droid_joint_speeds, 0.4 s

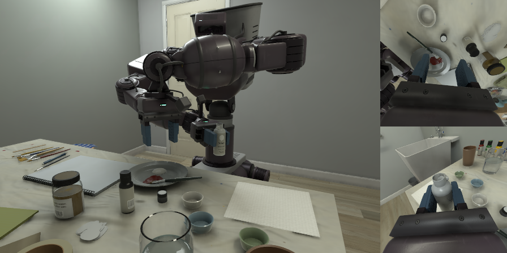R joints 83 16 -89 88 -36 -37 -71, 587 259 149, 54 84 -10, 84 -54 1, 33. L joints 88 48 -71 77 84 -84 -73, 743 167 173, 1 0 -100, 87 -50 1, 58. Torso joints 185. Camera 1169 529 318, -83 -53 -20, -54 84 -1

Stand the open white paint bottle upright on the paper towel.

[-0.20, -0.58, 0.17, -0.89, -0.61, 0.51, 0.33, 0.74, 0.00, 0.00, 0.00, 0.00, 0.00, 0.00, 0.00, 0.38, 0.000]
